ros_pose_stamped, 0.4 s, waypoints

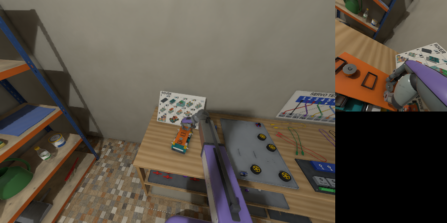R 735 157 909, 1 0 -100, 45 89 0, 21, tips 13 27 122, 25 63 123, 6 64 123, -8 29 65, -17 31 56. Base. Camera 40 185 1680, 75 13 -65, 17 -99 0
pose: {position: {x: 0.7346, y: 0.1571, z: 0.9095}, orientation: {x: 0.231, y: 0.973, z: -0.001, w: 0.004}}
gripper: {position: 0.0213}
thumb: {thumb_x: 0.0134, thumb_y: 0.0273, thumb_z: 0.1218}
index: {index_x: 0.0248, index_y: 0.0626, index_z: 0.1228}
middle: {middle_x: 0.0061, middle_y: 0.0644, middle_z: 0.1231}
ring: {ring_x: -0.0081, ring_y: 0.0289, ring_z: 0.0647}
little: {little_x: -0.0168, little_y: 0.0313, little_z: 0.0562}
base: {forward: 0.0000, left: 0.0000, turn_left: 0.000}

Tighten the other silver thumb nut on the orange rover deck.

pose: {position: {x: 0.7355, y: 0.1560, z: 0.9093}, orientation: {x: -0.120, y: 0.993, z: -0.002, w: 0.002}}
gripper: {position: 0.0287}
thumb: {thumb_x: 0.0135, thumb_y: 0.0234, thumb_z: 0.1208}
index: {index_x: 0.0248, index_y: 0.0656, index_z: 0.1239}
middle: {middle_x: 0.0059, middle_y: 0.0688, middle_z: 0.1231}
ring: {ring_x: -0.0082, ring_y: 0.0285, ring_z: 0.0634}
little: {little_x: -0.0167, little_y: 0.0313, little_z: 0.0575}
base: {forward: -0.0007, left: 0.0006, turn_left: 0.000}
